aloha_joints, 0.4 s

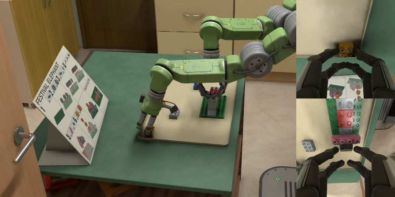R joints -37 -1 46 59 151 119 -3, 433 126 859, -3 22 -97, -100 -2 2, 35, tips 18 -23 146, 18 27 146, -18 11 142, -18 -11 142. L joints 9 19 22 48 28 -83 -77, 661 274 795, 34 -1 -94, 3 100 0, 25, tips 19 21 145, 18 -20 145, -18 -5 139, -18 5 140. Torso joints 744. Base. Camera 264 1584 1762, 23 -82 -53, -97 -23 -7
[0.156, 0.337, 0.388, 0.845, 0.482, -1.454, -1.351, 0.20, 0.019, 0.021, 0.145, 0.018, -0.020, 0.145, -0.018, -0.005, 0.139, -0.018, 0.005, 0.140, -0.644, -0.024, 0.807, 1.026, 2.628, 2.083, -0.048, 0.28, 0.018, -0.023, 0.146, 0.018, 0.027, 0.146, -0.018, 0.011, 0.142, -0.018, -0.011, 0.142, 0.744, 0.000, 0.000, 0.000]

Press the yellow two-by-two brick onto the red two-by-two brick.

[0.105, 0.018, 0.662, 1.146, 0.765, -1.848, -1.523, 0.08, 0.019, -0.009, 0.132, 0.018, 0.020, 0.123, -0.018, 0.017, 0.127, -0.018, -0.018, 0.127, -0.589, -0.201, 0.956, 1.144, 2.542, 2.241, -0.178, 0.49, 0.018, -0.038, 0.146, 0.018, 0.039, 0.147, -0.018, 0.037, 0.146, -0.018, -0.038, 0.146, 0.744, 0.000, 0.000, 0.000]
